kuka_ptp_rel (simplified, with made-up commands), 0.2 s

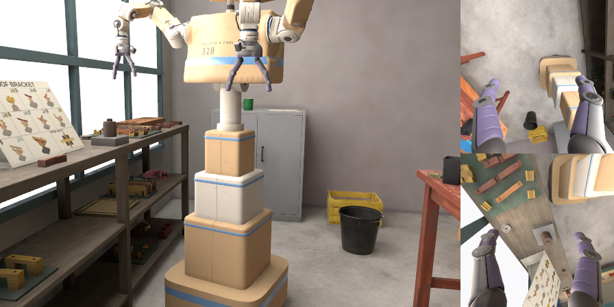R joints 41 134 -46 131 -67 31 22, 128 -520 1134, 3 9 -100, 11 99 9, 126, tips 0 -74 146, 0 74 147. L joints 119 31 -122 99 -70 22 -115, 410 272 1082, 0 0 -100, 0 -100 0, 126, tips 0 75 146, 0 -74 147. Torso joints 608. Base. Camera 1591 811 1078, -88 -45 -17, -46 89 1

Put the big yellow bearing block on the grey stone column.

R: PTP_REL {A1 -1.93, A2 2.03, A3 1.65, A4 0.40, A5 -0.58, A6 -0.79, A7 -2.04}
L: PTP_REL {A1 -0.05, A2 0.00, A3 -0.01, A4 0.01, A5 0.03, A6 -0.05, A7 0.02}
